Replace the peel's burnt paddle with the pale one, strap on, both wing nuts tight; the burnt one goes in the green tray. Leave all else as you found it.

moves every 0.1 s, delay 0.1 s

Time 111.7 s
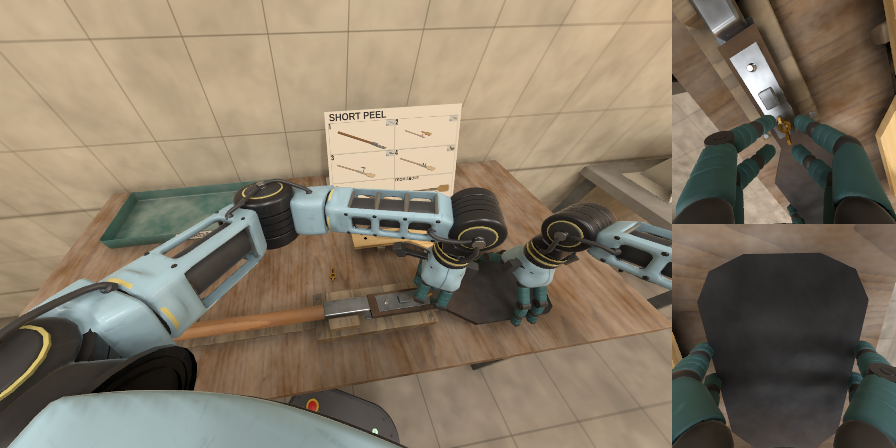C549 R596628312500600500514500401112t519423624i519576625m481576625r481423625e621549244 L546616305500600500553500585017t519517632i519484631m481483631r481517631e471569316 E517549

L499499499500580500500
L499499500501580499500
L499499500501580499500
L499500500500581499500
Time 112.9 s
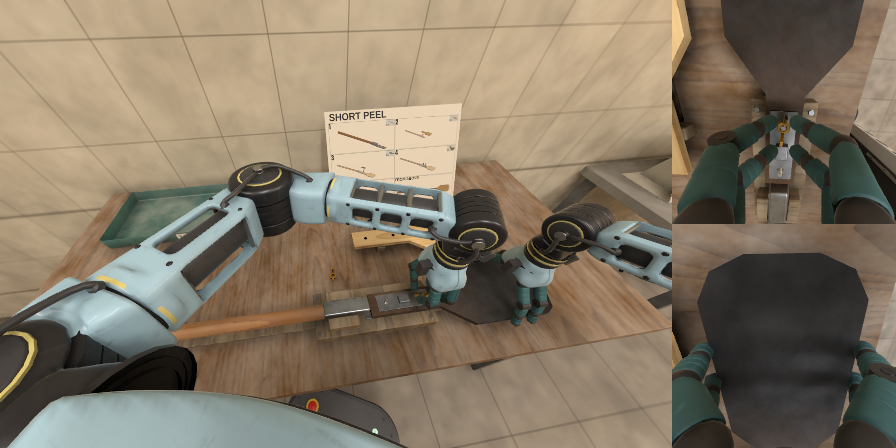C549 R596628312500600500514500401112t519423624i519576625m481576625r481423625e621549244 L546618305500600500514500401008t518511631i519488631m481487631r481512631e471565317 E517549

L498506500500486500500t500496500i500506500m500505500r500494500
L499502500500462500500t500500499i500506500m500500499r500494500
L499501499500440500500t500493497i500508496m500508496r500492496
L499501499500427500500t500483492i500520488m500522488r500480488
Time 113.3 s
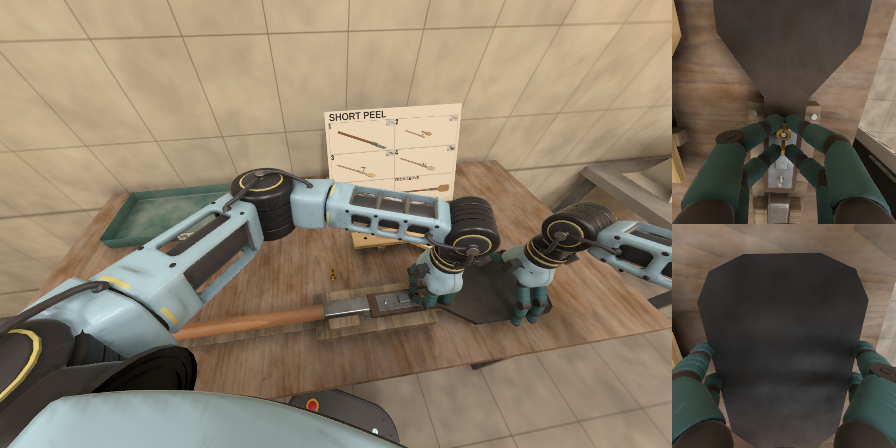C549 R596628312500600500514500401112t519423624i519576625m481576625r481423625e621549244 L546620305500600500534500406001t518510632i519493632m481489631r481507632e471566317 E517549

L498500499500421500500t500475485i500530477m500535477r500470477
L498500500500420500500t500474484i500534474m500536474r500468475
L498499500500420500500
L498499499500420500500t500476485m500535475e501512497
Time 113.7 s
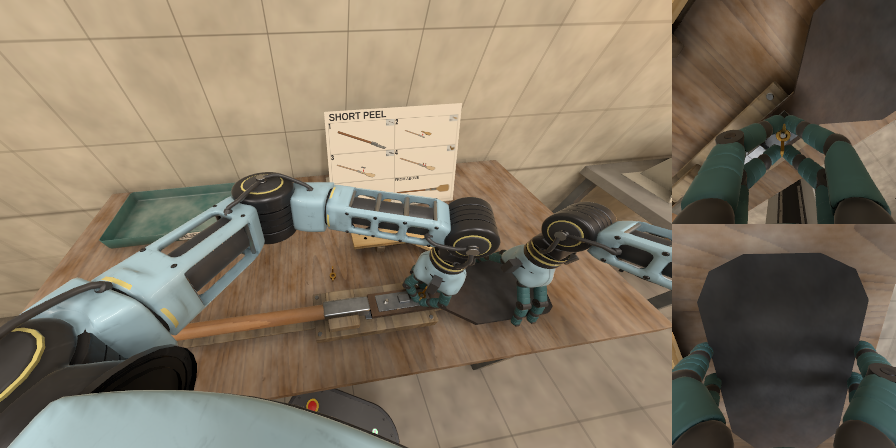C549 R596623310500600500514500401112t519423624i519576625m481576625r481423625e621544242 L547616304500600500593500464000t518507630i519494630m481491630r481505630e471563316 E517549

L498499499500419500500
L498499499500419500500
L499499499500419500500
L499499499500420500500
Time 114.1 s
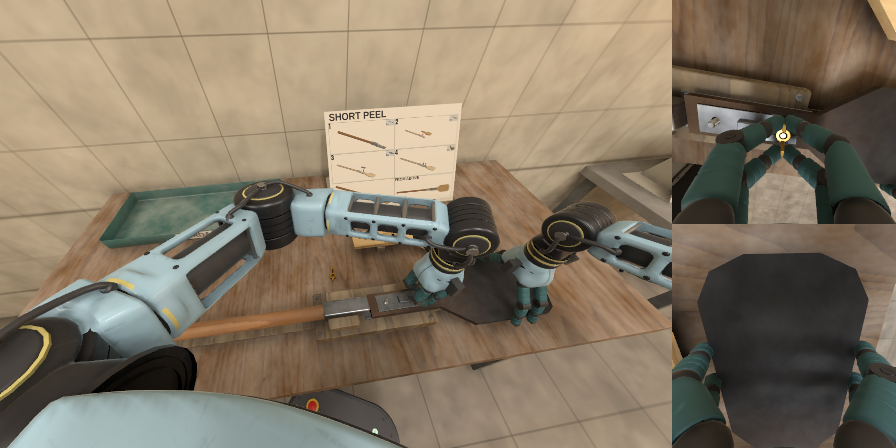C549 R596623310500600500514500401112t519423624i519576625m481576625r481423625e621544242 L547616304500600500586500550000t519507630i519494630m481491630r481505630e471567315 E517549

L499499499500420500500
L499499498500420500500
L499499498500430500500t500487494i500519490m500520490r500482490
L499499498500448500500t500499500i500499500m500499500r500499500
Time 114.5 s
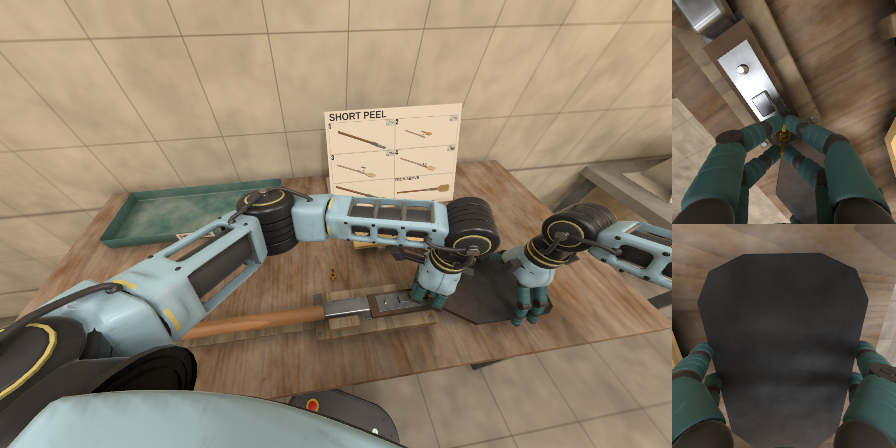C549 R596628312500600500515500401112t519423624i519576625m481576625r481423625e621549243 L546620305500600500515500599000t519507630i519494630m481491630r481505630e471575315 E517549

L500494499500473500500t500502500i500498500m500498500r500502500
L500486499500497500500t500504500i500496500m500496500r500504500
L500482499500522499500t500506499i500493499m500494499r500509499
L499486499500547500500t500507499i500493500m500493500r500509500
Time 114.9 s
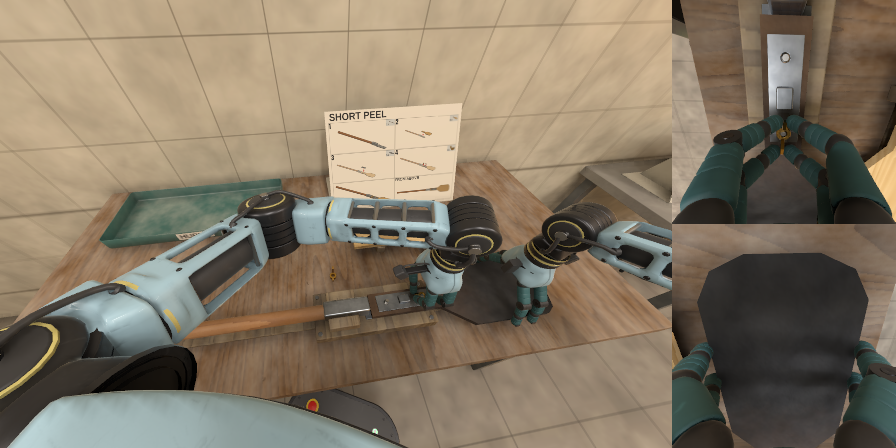C549 R596628312500600500515500401112t519423624i519576625m481576625r481423625e621549243 L546618305500600500486500599005t519511631i519490631m481488631r481508631e471574315 E517549

L498493499500565500500t500504500m500497500r500506500
L498498499500575500500e500493502
L499499500500578500500
Ri500475508 L499499500500580500500
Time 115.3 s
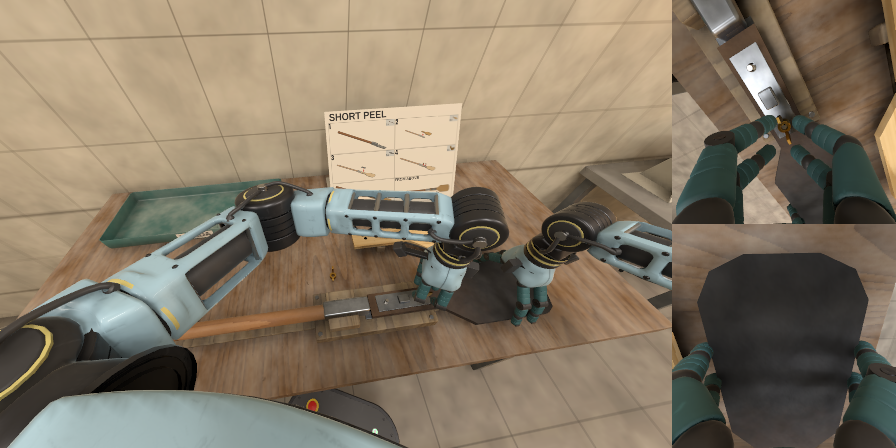C549 R596628312500600500515500401112t519423624i519576625m481576625r481423625e621549244 L546616305500600500553500585016t519516631i519484631m481483631r481516631e471571316 E517549

L499499500500580500500
L499499500500581500500
L499500499500581500500
Rt500515507i500474509m500471510r500532510 L498499500500581499500
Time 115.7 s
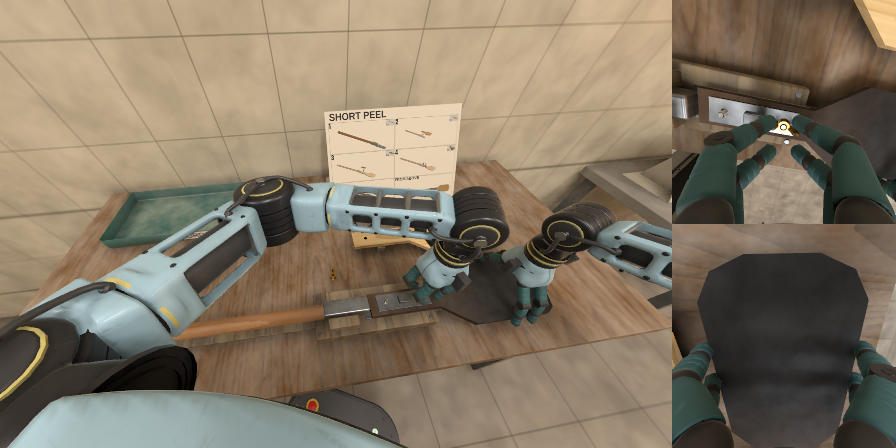C549 R596628312500600500515500401112t519423624i519576625m481576625r481423625e621549244 L546616305500600500599500512016t519516631i519484631m481484631r481516631e471568316 E517549

L498500499500580499500
L499499500500580499500
Ri500475509m500472509r500531510 L499499500500580500500
Rt500513506i500477509m500474509r500529510 L499500499500580500500
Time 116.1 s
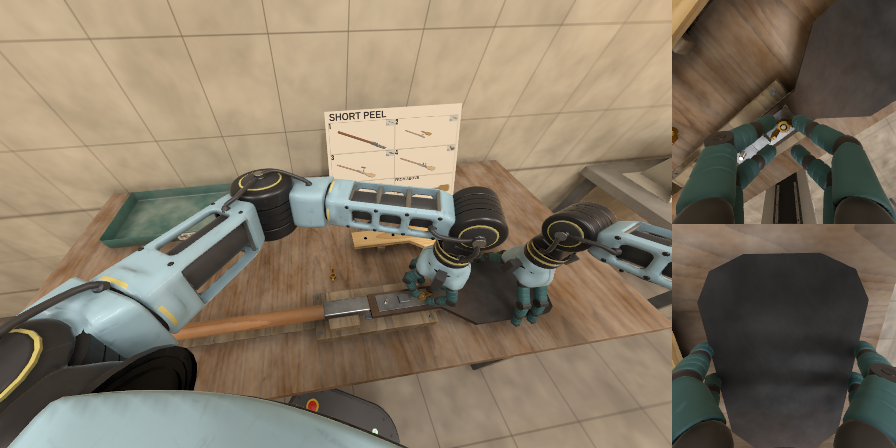C549 R596628312500600500515500401112t519423624i519576625m481576625r481423625e621549244 L546616305500600500572500430016t519516631i519484631m481484631r481516631e471565317 E517549

Rt500512505i500478508m500476508r500527509 L499504499500566500500t500496500i500504500m500504500r500496500
Ri500480508m500477508r500526509 L499513500500539499500
Rt500511505i500481508m500478508r500525509 L498517500500516500500t500495500i500504500r500496500e498511499
Lt500495500i500504500m500504500r500496500
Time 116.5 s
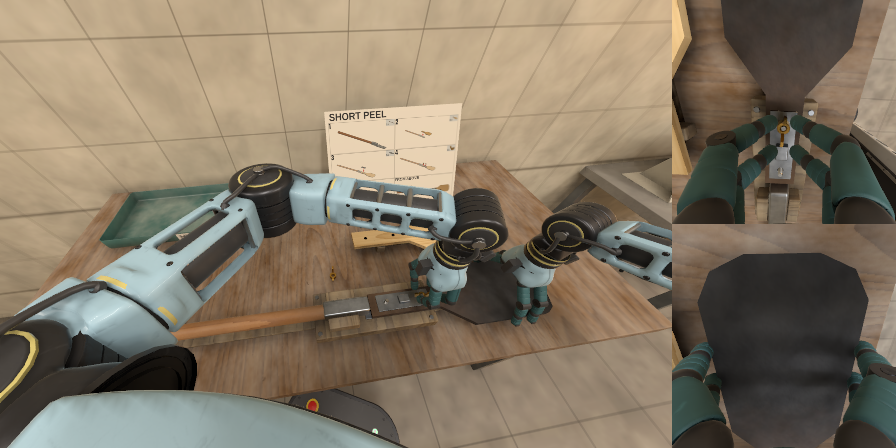C549 R596628312500600500515500401112t519423624i519577625m481577625r481423625e621549244 L546619305500600500513500401008t519512631i519488631m481487631r481512631e471565317 E517549

Ri500479508 Lt500495500i500504500r500496500
L499502499t500497500i500504500m500504500r500496500
Lt500501500i500504500m500504500r500496500
Li500504500m500499500r500496500
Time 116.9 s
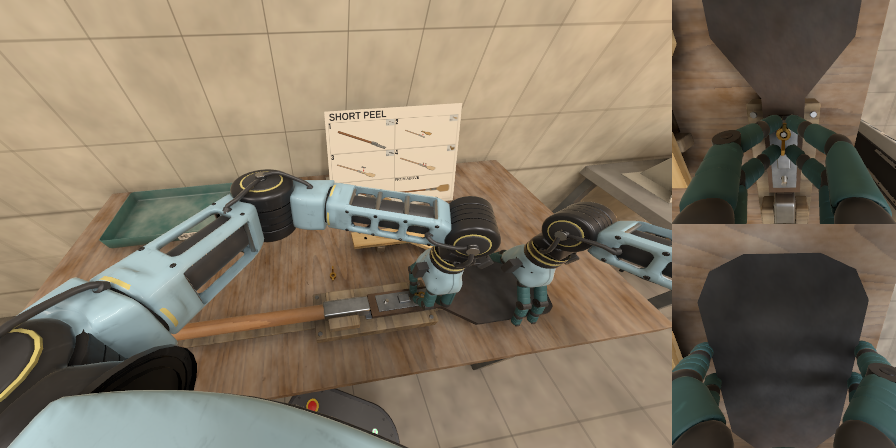C549 R596628312500600500515500401112t519423624i519577625m481577625r481423625e621549244 L546620305500600500513500401002t519509631i519491631m481490631r481508631e471566317 E517549

Ri500480508 Lt500494498i500506498m500506498r500494498
Lt500484493i500520489m500520490r500480489
L499500499500496499500t500477487i500531478m500532479r500469478
L499499500500475499500t500476485i500534474m500535475r500467475
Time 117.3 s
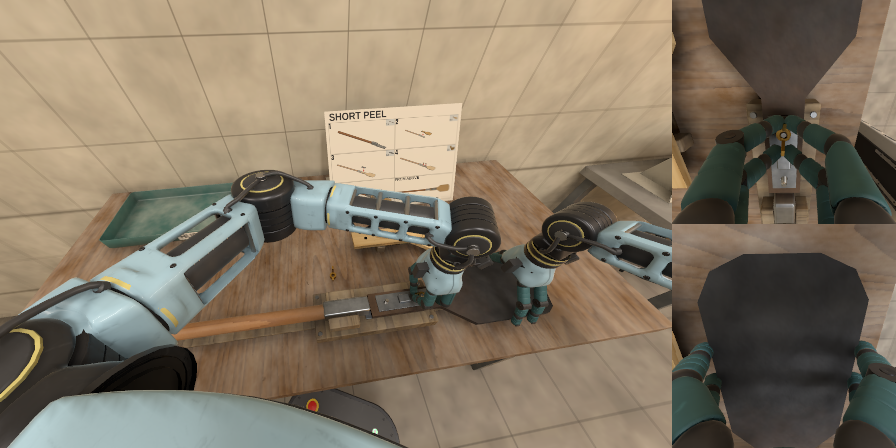C549 R596628312500600500515500401112t519423624i519577625m481577625r481423625e621549244 L546620305500600500514500401000t519507631i519493631m481492630r481506630e471567317 E517549

L499499500500451500500
L499499500500432500500
L499499499500424500500m500533476
L499499499500421500500
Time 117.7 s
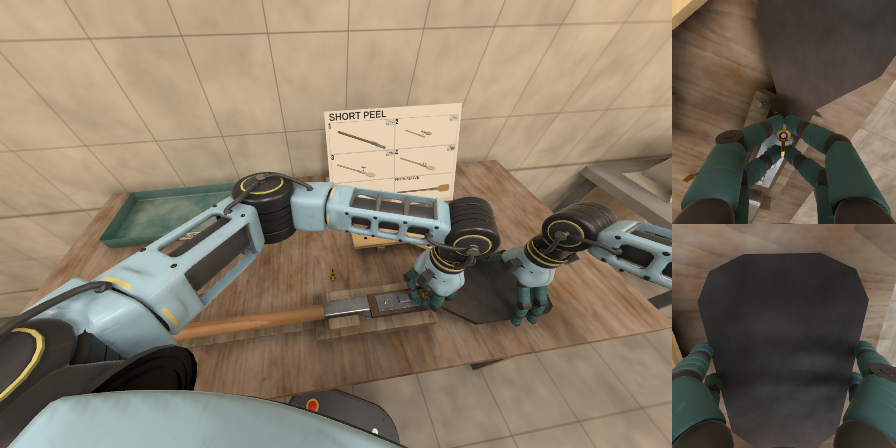C549 R596628312500600500515500401112t519423624i519577625m481577625r481423625e621549244 L546620305500600500577500436000t519507630i519494630m481492630r481506630e470568316 E517549

L499499499500420500500
L500499499500420500500e501510497
L500499499500419500500
L500499499500419500500
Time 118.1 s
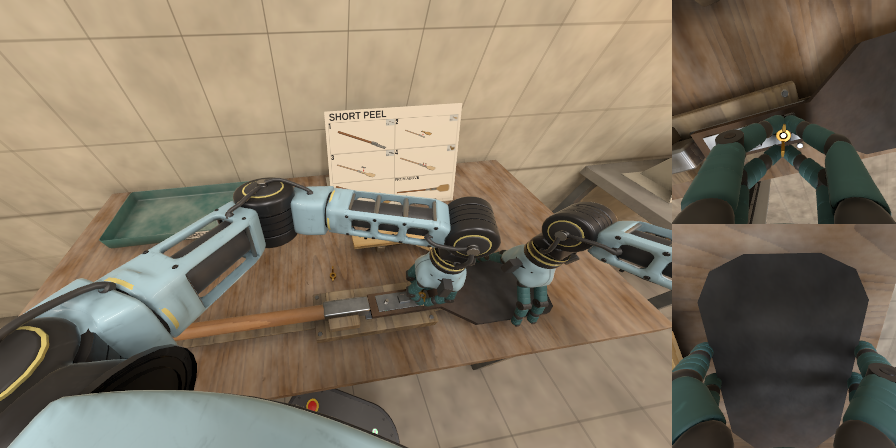C549 R596628312500600500515500401112t519423624i519577625m481577625r481423625e621549243 L546620305500600500600500508000t519507630i519493630m481492630r481505630e471571316 E517549

L500499499500419500500
L500499499500420500500
L500499499500420500500
L500499499500420500500e502513495
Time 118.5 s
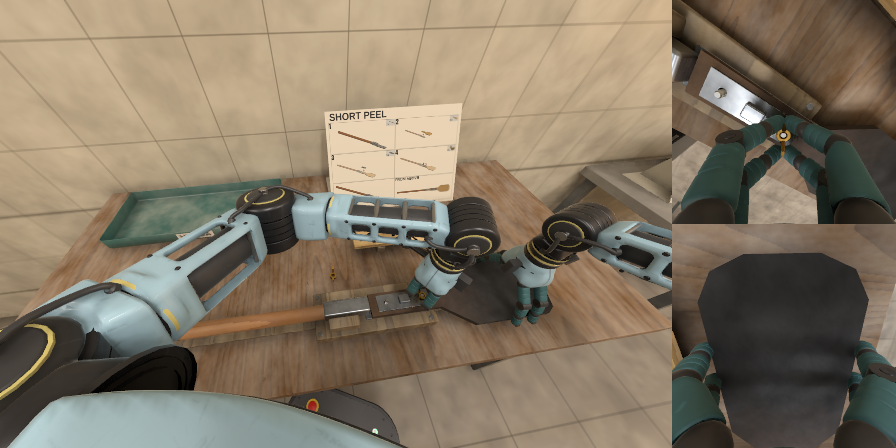C549 R596628312500600500515500401112t519423624i519577625m481577625r481423625e621549243 L546620305500600500556500583000t519507630i519493630m481492630r481505630e471574315 E517549

L500499499500423500500t500482490i500527482m500527483r500475483
L500499499500439500500t500494497i500510495m500510495r500491495
L500497499500459500500t500501500i500499500m500499500r500501500
L500490499500485500500t500503500i500497500m500497500r500503500
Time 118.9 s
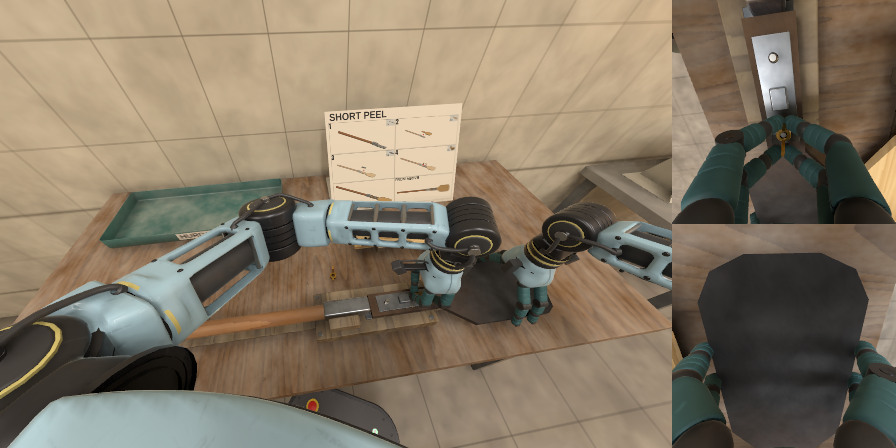C549 R596628312500600500515500401112t519423624i519577625m481577625r481423625e621549244 L546620305500600500487500599000t519509631i519492631m481491631r481507630e471577314 E517549

L500482500500508500500t500504500i500495500m500495500r500504500e501482505
L499483499500535500500t500506500i500492500m500493500r500508500
L498489500500557500500m500495500
L498495499500571500500i500496500m500498500
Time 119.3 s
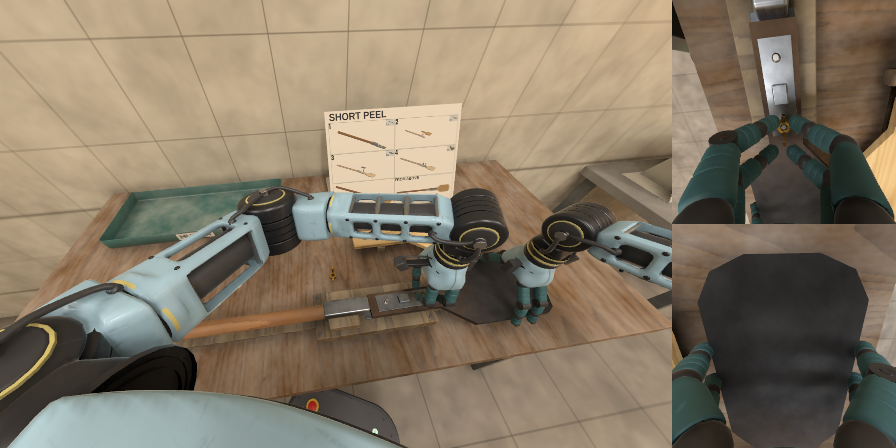C549 R596628312500600500515500401112t519423624i519577625m481577625r481423625e621549244 L546616305500600500513500599013t519515631i519486631m481484631r481513630e471572315 E517549

L499498500500578500500
L499499499500580500500
L499499500500580500500
L499499499500580499500
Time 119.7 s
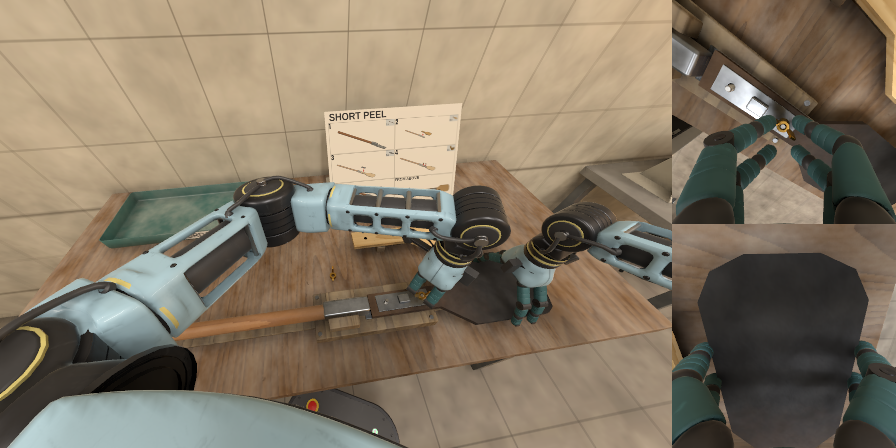C549 R596628312500600500515500401112t519423624i519577625m481577625r481423625e621549244 L547615305500600500584500554016t519516631i519484631m481484631r481516631e471568316 E517549

L498499500500580499500
L498500499500581499500
Rt500510505r500524509 L499500500500581500500
L499500500501581500500
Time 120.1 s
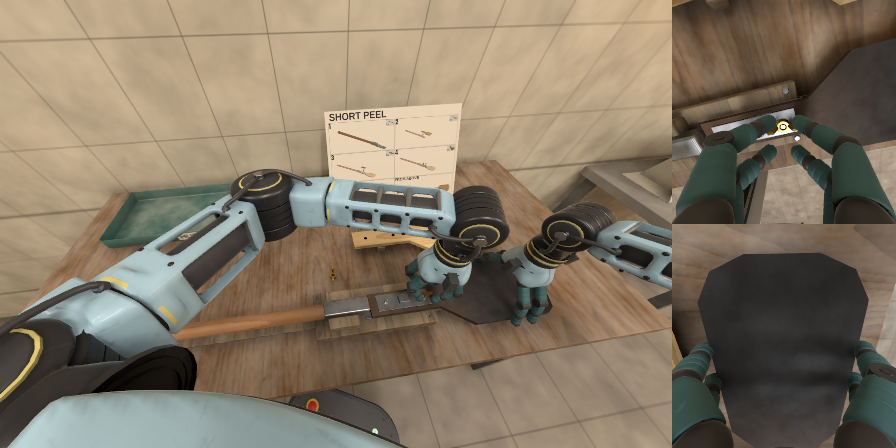C549 R596628312500600500515500401112t519423624i519577625m481577625r481423625e621549244 L546615305500600500590500457016t519516631i519484631m481484631r481516631e471565317 E517549

L499500499500580500500
Ri500481507 L499499500500580499500
Rt500509504i500482507m500479508r500523508 L499500500500576500500t500496500i500504500m500504500r500496500e500499500
Ri500483507 L498508500500554500500
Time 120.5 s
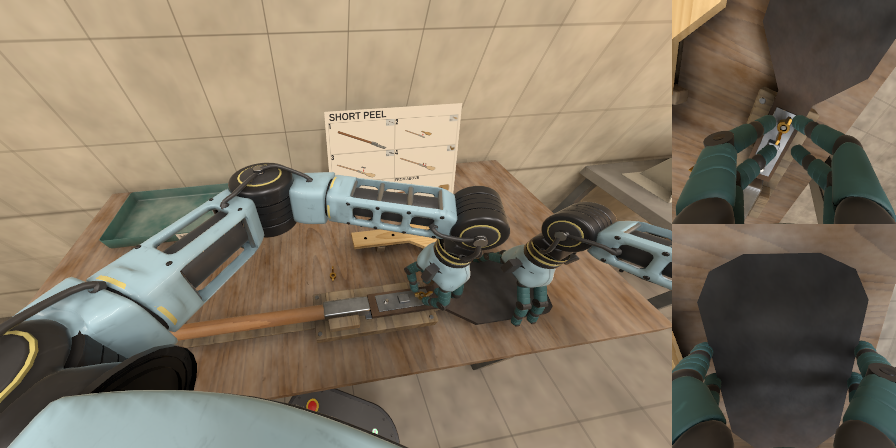C549 R596628312500600500515500401112t519423624i519577625m481577625r481423625e621549244 L547615305500600500535500406014t519515631i519485631m481485631r481515631e471563317 E517549

Rm500480508r500522508 L499516499500529500500t500496500i500504500m500504500
Ri500482507m500479508r500523509 L499516499500510500500t500496500i500504500m500504500r500496500
Rt500510505i500480508m500477509r500525509 L499510499500498499500t500496500i500504500m500504500
Rt500511505i500479508m500476509r500526509 L499504500500475499500t500496500i500504500m500504500r500496500
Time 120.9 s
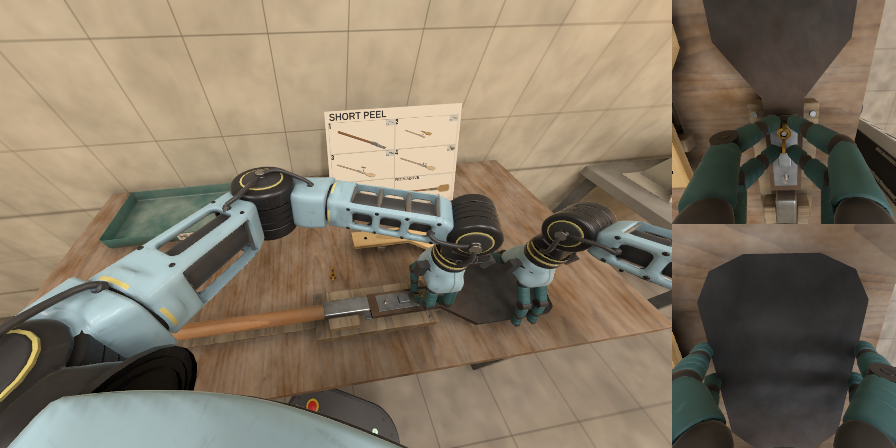C549 R596628312500600500515500401112t519423624i519577625m481577625r481423624e621549244 L547620305500600500512500401004t519510631i519490631m481490631r481510631e471566317 E517549

L498501500500451500500t500496500i500504500m500504500r500496500
L498500500500433500500t500501500i500504500m500499500
Ri500480507m500477508 L499500499500424500500t500499500i500501500m500501500r500500501
L499500499500421500500t500489495i500514493m500515493r500487494
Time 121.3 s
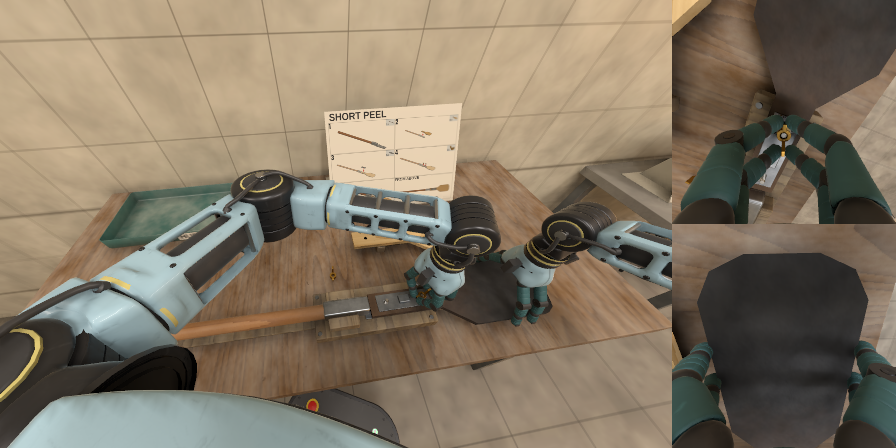C549 R596628312500600500515500401112t519423624i519576625m481577625r481423624e621549244 L546620305500600500567500426002t519510632i519492631m481489631r481508631e471567317 E517549

L499500499500420500500t500479489i500525484m500530482r500474484
L499499499500419500500t500474484i500534475m500537473r500467475
Rt500512505i500478508m500475508r500527509 L499499499500419500500t500476485e501511497
Rm500474509r500528510 L499499499500419500500m500535474
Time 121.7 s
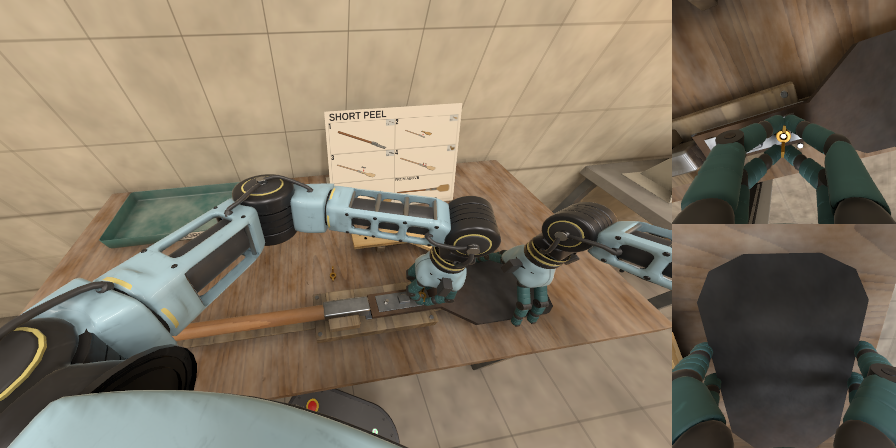C549 R596628312500600500515500401112t519423624i519576625m481577625r481423624e621549243 L546620305500600500600500506000t519507630i519494630m481492631r481505630e471569316 E517549

Ri500477508 L499498498500420500500
Rt500514506i500475509m500472509r500531510 L500498498500420500500
Ri500473509m500470509r500532510 L500498498500420500500
Rt500515506m500470510 L500498499500420500500
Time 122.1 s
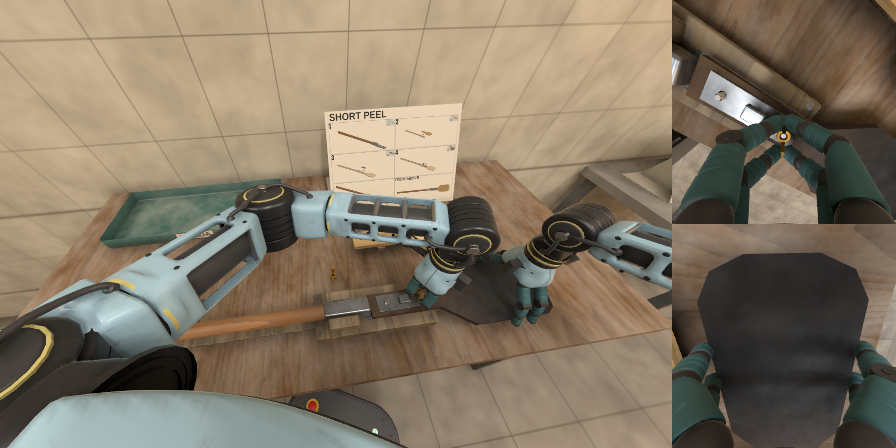C549 R596628312500600500515500401112t519423624i519576625m481576625r481423625e621549243 L546620305500600500558500582000t519507630i519494630m481492631r481505630e471573315 E517549

L501498499500423500500t499482490i500526483m500528482r500475484
L501498499500438500500t500494497i500510495m500510495r500491495
L501497499500459500500t500501500i500499500m500499500r500501500
L501489500500485500500t500503500i500497500m500497500r500503500
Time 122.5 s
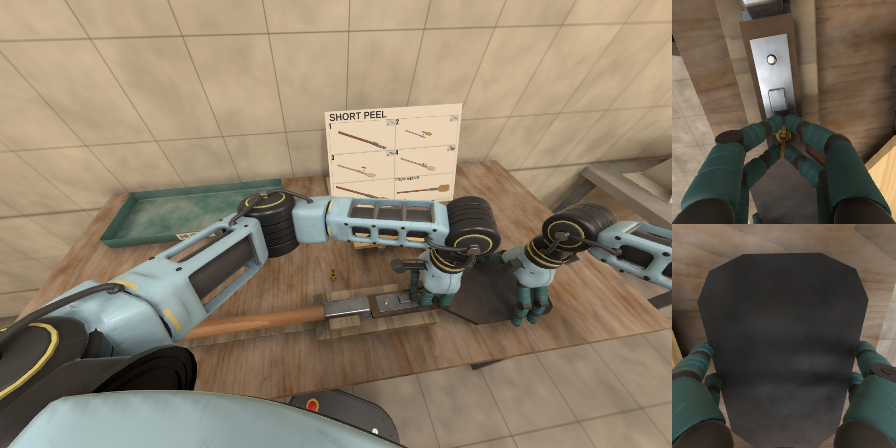C549 R596628312500600500515500401112t519423624i519576625m481576625r481423625e621549244 L546620305500600500489500599000t520508631i519493631m481490631r481507630e471575314 E517549

L500482500500509499500t500504500i500495500m500496500r500505500
L500483499501535499500t499506500i500492500m500494500r500508501
L499489499501557500500t499506500m500495500e501491502
L499496499500571500500i500496500m500497500
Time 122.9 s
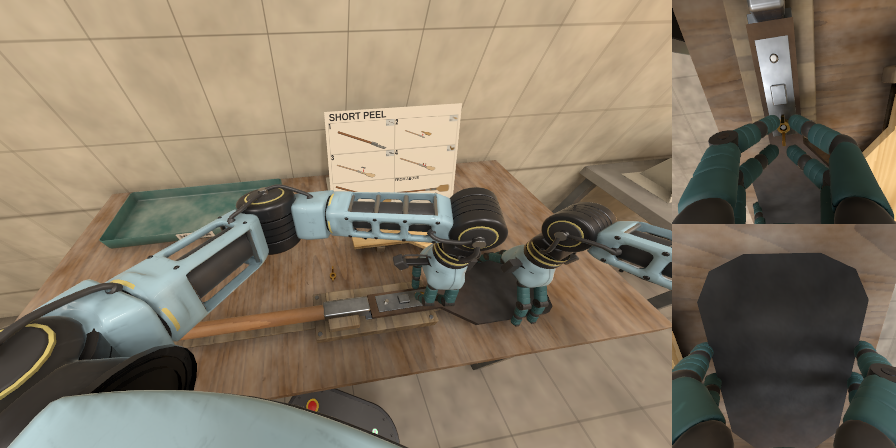C549 R596628312500600500515500401112t519423624i519576625m481576625r481423625e621549244 L546616305500600500515500599013t519515631i519486631m481485631r481513631e471572315 E517549

L499498500500578500500
L499499500500580500500
L498499500500580500500r500501500
L498499500501580500500
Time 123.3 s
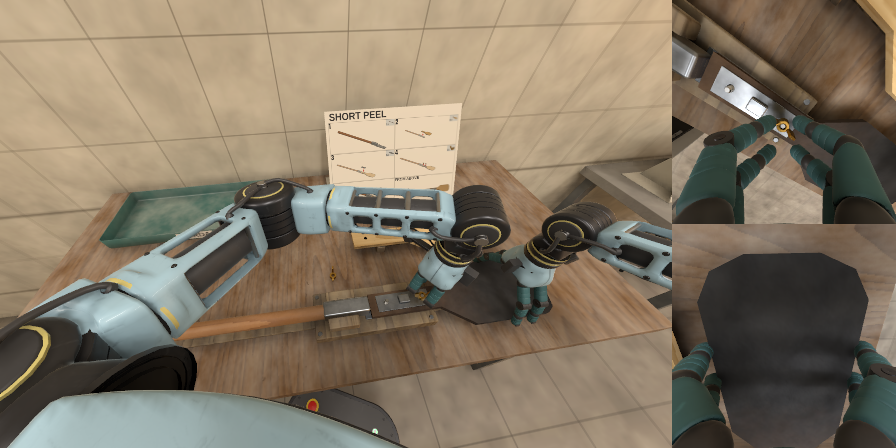C549 R596628312500600500515500401112t519423624i519576625m481576625r481423625e621549244 L547615305500600500585500552016t519516631i519484631m481484631r481515631e471569316 E517549

L498500499500580499500
L499499499500580499500
L499500499500581500500
L499500500500581500500
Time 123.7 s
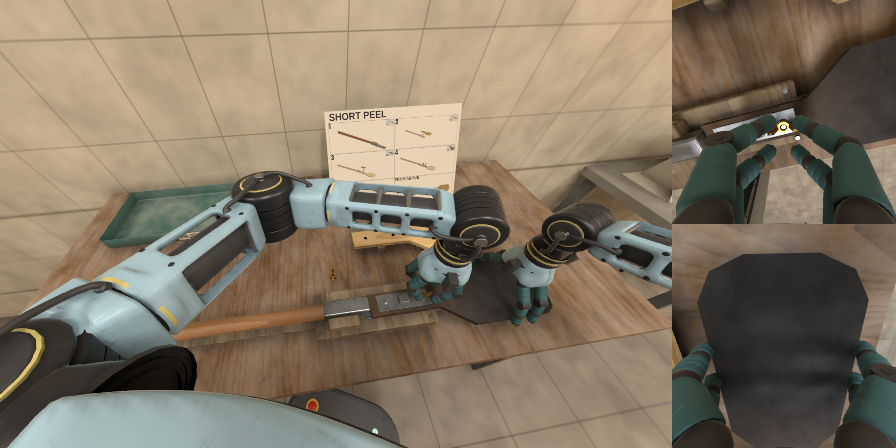C549 R596628312500600500515500401112t519423624i519576625m481576625r481423625e621549244 L546615305500600500594500466016t519516631i519484631m481484631r481516631e471566317 E517549

L499499500500581500500
L498499500500580500500e498497501
L499501500500576499500t500496500i500504500m500505500r500495500
L499509500500552499500
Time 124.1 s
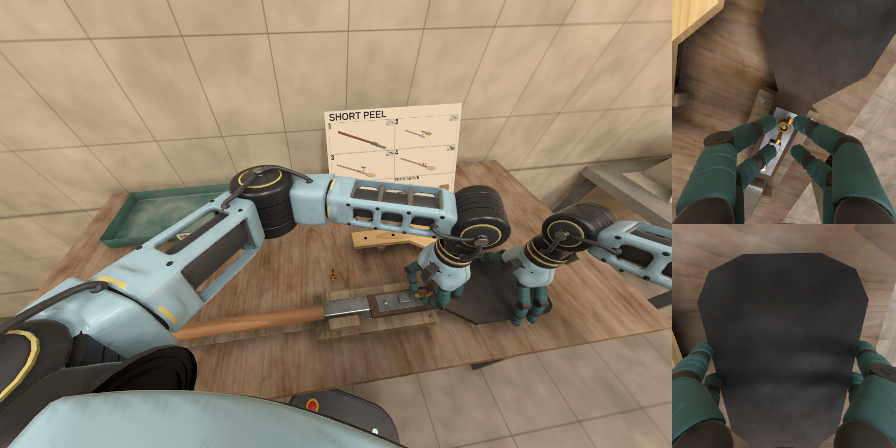C549 R596628312500600500515500401112t519423624i519576625m481576625r481423625e621549244 L546615305500600500533500406015t519516631i519485631m481484631r481515631e471564317 E517549

L499516500500526500500i500504500m500505500r500495500
L499515499500508500500t500496500i500504500m500505500r500495500
L499509499i500504500m500505500r500495500
Lt500496500i500504500m500505500r500495500
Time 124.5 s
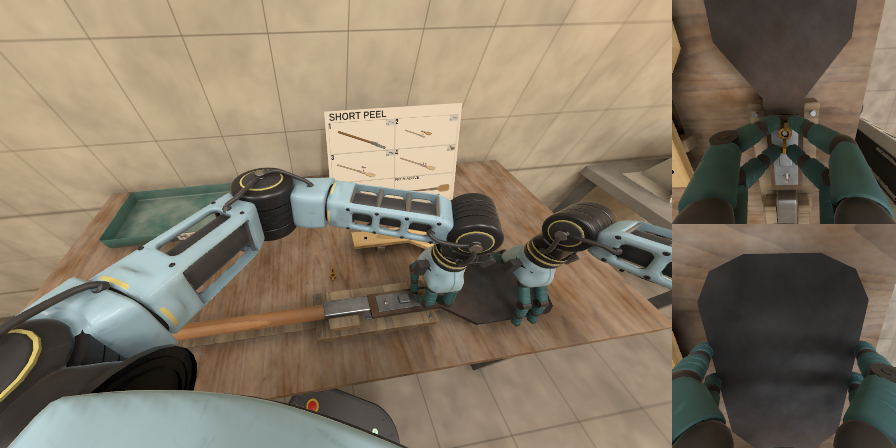C549 R596628312500600500515500401112t519423624i519576625m481576625r481423625e621549244 L547619305500600500511500401005t519511631i519490631m481491631r481509631e471566317 E517549

Lt500496501i500504501m500501500r500499500
Lt500501500i500504500
Lt500499500i500501500m500503499r500497499
Lt500490494i500514492m500518491r500482491
Lt500480489i500527482m500530481r500470481
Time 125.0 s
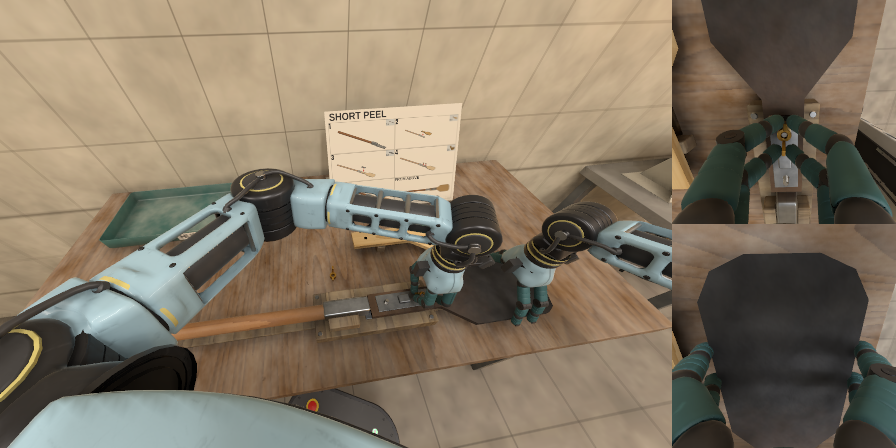C549 R596628312500600500515500401112t519423624i519576625m481576625r481423625e621549244 L547620305500600500511500401001t519510631i519492631m481491631r481508632e471566317 E517549

L498500500500486500500t500475485i500534474m500537473r500463473
L498500500500463500500t500477486
Ri500472510 L498499500500441500500i500532476r500465474
L498499500500427500500
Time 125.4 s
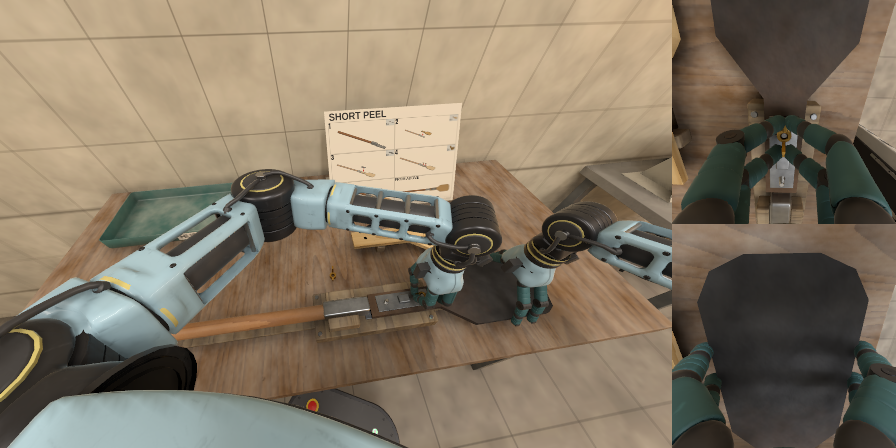C549 R596623311500600500514500401112t519423624i519576625m481576625r481423625e621544242 L547615304500600500532500405000t519507630i519494630m481493631r481506631e471562316 E517549

L498499500500422499500
L498499500500420499500e500511498
Ri500473509m500471509r500531510 L498499499500420500500
L498499499500419500500
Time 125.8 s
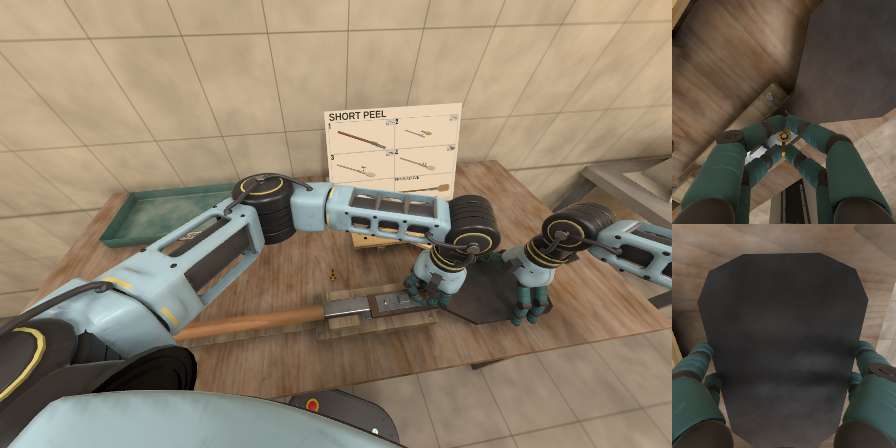C549 R595628312500600500515500401112t519423624i519576625m481576625r481423625e621548244 L546620305500600499596499473000t519507630i519494630m481493631r481506631e470569316 E517549

L499499499500419500500
Rt500514506i500474509m500472509r500530510 L499499499500419500500
L499499499500420500500
L499499499500420500500
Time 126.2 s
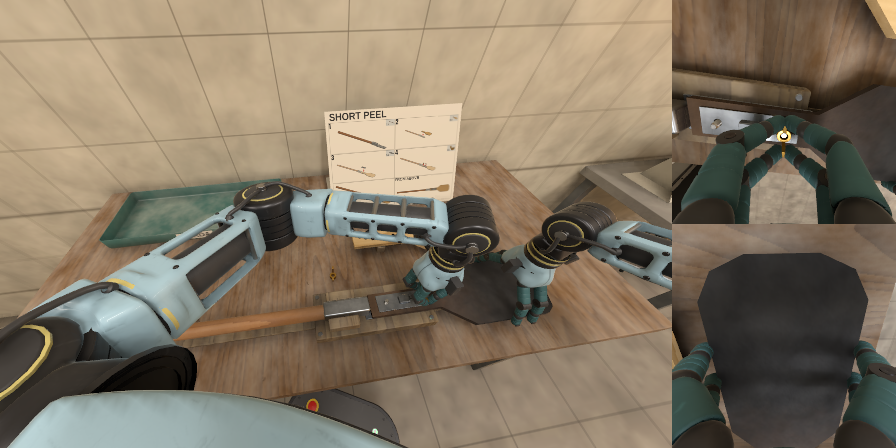C549 R596628312500600500515500401112t519423624i519576625m481576625r481423625e621549244 L546620305501600499587500549000t519507630i519494630m481493631r481506631e470572316 E517549

L499499499500420501500
L500499499500419501500e503514494
L500499500500430500500t500488494i500518490m500520489r500480489
L500499500500448500500t500499500i500501500m500499500r500501500
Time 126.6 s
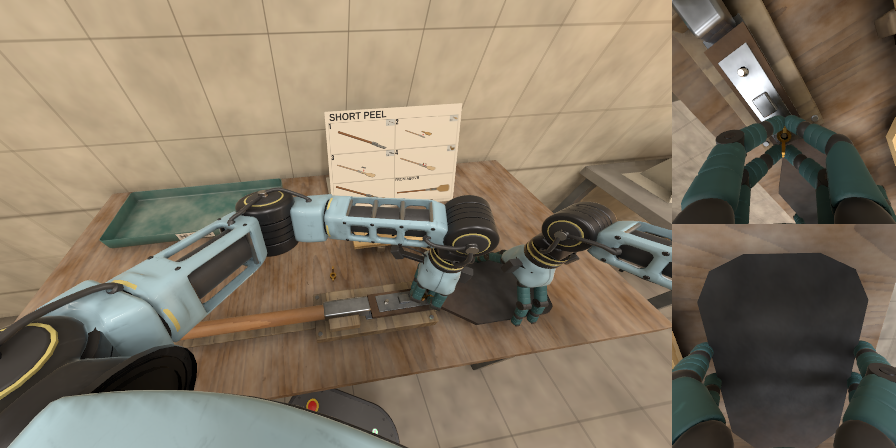C549 R596628312500600500515500401112t519423624i519576625m481576625r481423625e621549244 L546620305500600500517500598000t519507630i519494630m481493631r481506631e471576314 E517549

L500494500501473500500t500502500i500498500m500498500r500502500e502497500
L500486500500496500500t500504500i500496500m500497500r500504500e502484504
Rt500513506i500475508m500473509r500529509 L500482500500522500500t500506500i500493500m500494500r500509500e502478506
L500486500500547500500t500508500i500492500m500494499r500508500e502480505
